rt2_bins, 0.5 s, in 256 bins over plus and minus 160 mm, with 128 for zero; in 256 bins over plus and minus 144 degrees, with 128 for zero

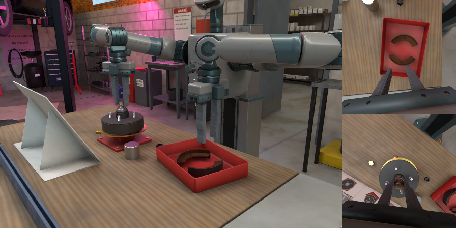R 548 -43 169, 0 0 -100, -47 88 0, 35. L 490 400 137, 0 0 -100, -99 -10 0, 47. Camera 1043 963 437, -57 -77 -28, -80 60 -2

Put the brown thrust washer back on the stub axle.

0 128 128 123 128 128 128 160 128 128 128 128 128 128 161
